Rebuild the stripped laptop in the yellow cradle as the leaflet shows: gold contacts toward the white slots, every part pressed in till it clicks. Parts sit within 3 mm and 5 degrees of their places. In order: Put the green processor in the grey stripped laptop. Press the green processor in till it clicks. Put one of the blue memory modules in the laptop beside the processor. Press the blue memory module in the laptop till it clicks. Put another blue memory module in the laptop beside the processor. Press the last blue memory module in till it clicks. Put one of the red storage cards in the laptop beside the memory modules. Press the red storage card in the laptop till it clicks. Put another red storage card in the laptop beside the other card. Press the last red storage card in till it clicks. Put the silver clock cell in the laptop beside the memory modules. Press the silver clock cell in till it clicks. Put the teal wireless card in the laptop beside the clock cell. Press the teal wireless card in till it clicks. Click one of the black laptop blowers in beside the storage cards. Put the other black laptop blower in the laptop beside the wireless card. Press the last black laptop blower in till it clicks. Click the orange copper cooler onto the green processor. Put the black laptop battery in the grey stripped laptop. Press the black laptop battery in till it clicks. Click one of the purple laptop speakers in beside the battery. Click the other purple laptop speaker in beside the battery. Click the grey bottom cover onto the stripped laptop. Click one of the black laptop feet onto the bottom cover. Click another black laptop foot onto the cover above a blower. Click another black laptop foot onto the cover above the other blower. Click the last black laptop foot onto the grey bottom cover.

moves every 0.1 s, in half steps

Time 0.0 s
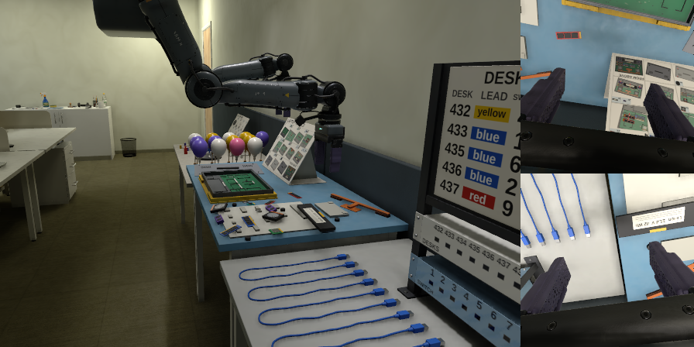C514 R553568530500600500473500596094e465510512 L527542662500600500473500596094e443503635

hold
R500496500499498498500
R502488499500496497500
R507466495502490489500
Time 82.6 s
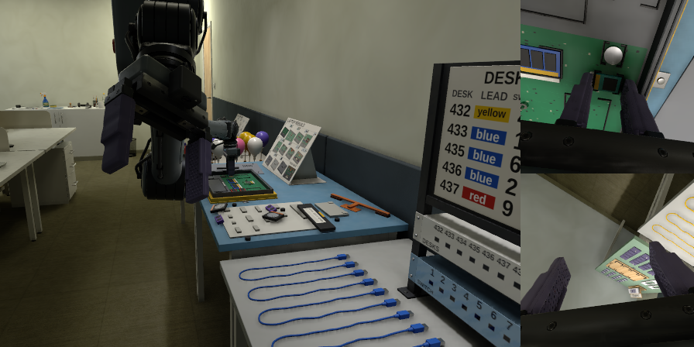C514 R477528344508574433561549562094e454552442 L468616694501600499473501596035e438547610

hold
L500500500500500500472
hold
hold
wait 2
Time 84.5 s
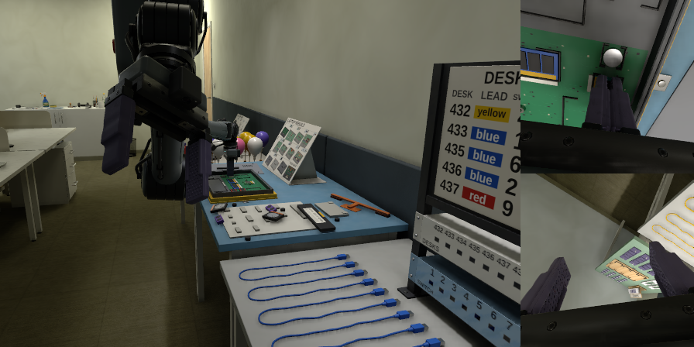C514 R477528344508574433561549562094e454552442 L468617694500600499473500596004e438547610

L501456494500502500540
L507448485500502500540
L515464460500508500540
L524484431500514500540
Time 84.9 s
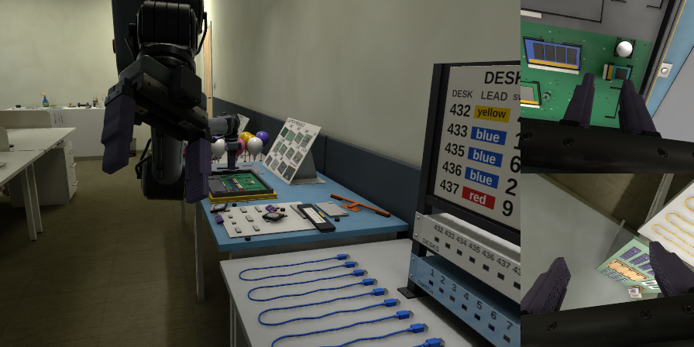C514 R477528344508574433561549562094e454552442 L470608688500600500478500597038e436549606

L534498402500518500537
L540500388500520500500
L542500384500520500500
L542502384500520500500
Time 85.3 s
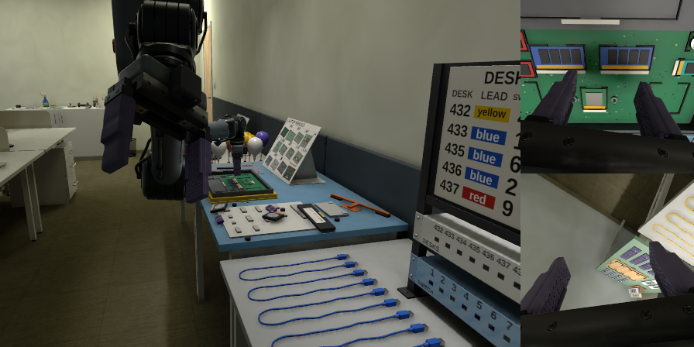C514 R477528344508574433561549562094e454552442 L479608663500600501492499600068e431553589

L542502384499522498500
L542500384499522498500
L544500385498522501500
L544502385498522501500
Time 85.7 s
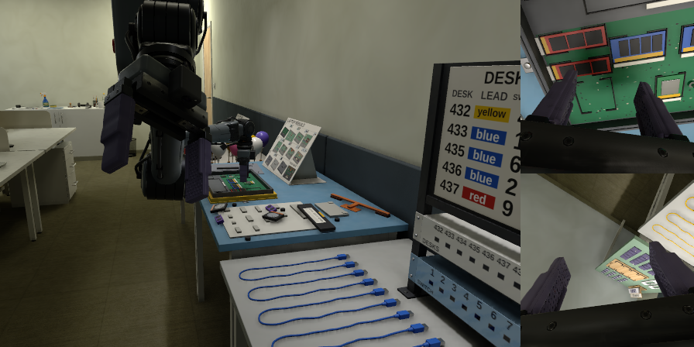C514 R477528344508574433561549562094e454552442 L488608638499600501509500600068e422554577

L542500387499522498500
L542500384499522498500e466498490
L542502384500522500500
L542500384500522500500
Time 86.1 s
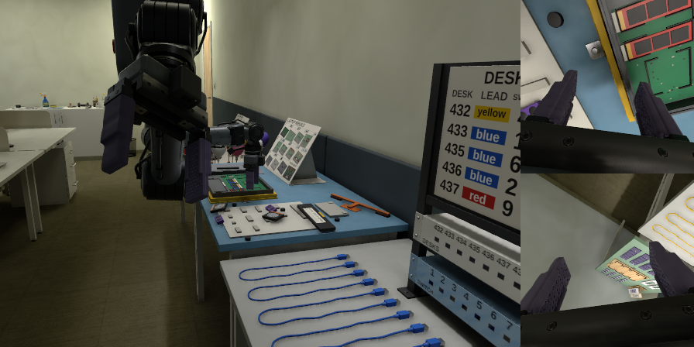C514 R477528344508574433561549562094e454552442 L497608612500600501526499597068e414554575

L542500384497522500500
L544500385497522500500
L544500385500522500500
L544500385500520500500
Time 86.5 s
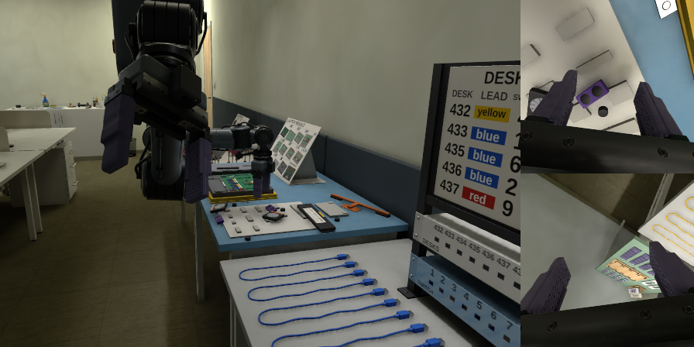C514 R477528344508574433561549562094e454552442 L506608586500600501541499591068e415554579

L543500388497520500500
L543500391499520498500
L534502410499518498500
L525504435500514500500
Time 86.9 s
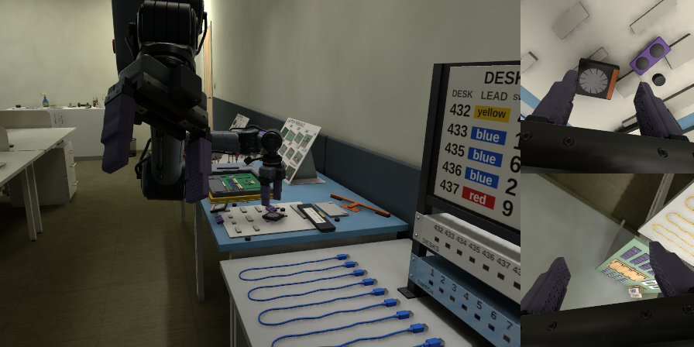C514 R477528344508574433561549562094e454552442 L514608564500600500554499584068e424554580

L514508465
L508512487
L500508497
hold
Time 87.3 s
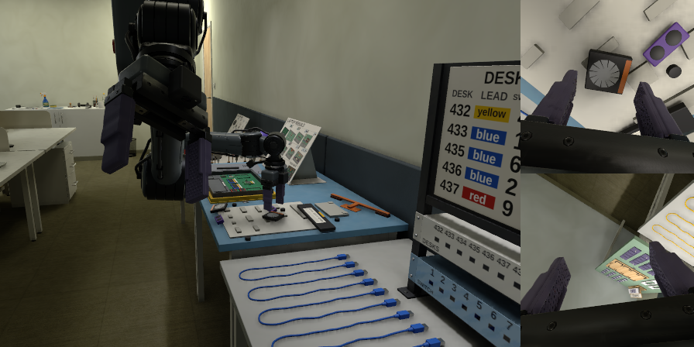C514 R477528344508574433561549562094e454552442 L515610561500600501555499583068e427554579

hold
hold
L501506502
L500512503
L498522501497502500500
